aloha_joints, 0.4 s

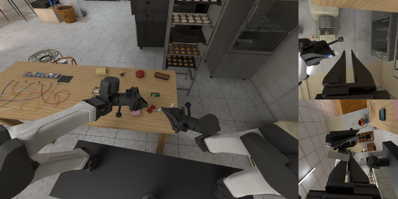R joints 31 5 157 -86 38 -59, 328 -6 184, 10 98 14, -33 17 -93, 1. L joints 19 -19 139 -4 46 -15, 348 84 166, 39 -87 -30, 91 42 -4, 13. Camera 27 12 648, 59 10 -80, 16 -99 0
[0.334, -0.337, 2.420, -0.074, 0.800, -0.269, 0.18, 0.545, 0.092, 2.748, -1.508, 0.657, -1.029, 0.02]

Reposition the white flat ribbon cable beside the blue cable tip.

[0.392, -0.301, 2.344, 0.059, 1.073, -0.200, 0.18, 0.634, 0.066, 2.782, -1.504, 0.957, -0.881, 0.00]
